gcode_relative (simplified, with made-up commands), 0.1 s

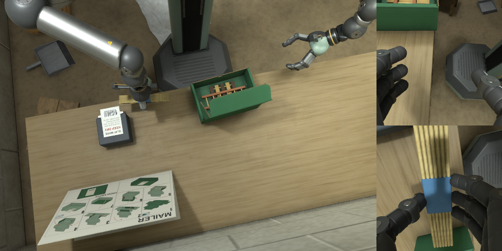R 441 -286 992, -1 -1 -100, -99 14 0, 26, tips 0 -24 145, 23 21 146, 0 21 147, -23 21 147. L 369 306 976, -1 -76 -64, -100 1 0, 78, tips 0 49 145, 23 -46 147, 0 -46 146, -23 -47 146. Base. Camera 777 -185 2009, -19 4 -98, 19 98 0

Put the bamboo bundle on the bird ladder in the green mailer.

T1 G91 G1 X-2.4 Y26.3 Z0.6 A0.0 B-0.1 C0.9 S11.7
T2 G91 G1 X0.0 Y0.0 Z0.0 A0.0 B0.0 C0.0 S77.7
